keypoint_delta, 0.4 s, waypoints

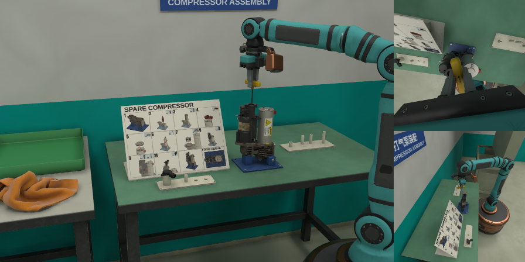R 228 359 1651, 0 100 1, 78 -1 62, 17. Camera 1444, 0 32 95, 100 0 0

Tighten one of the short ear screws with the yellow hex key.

R491517491513499510485500489
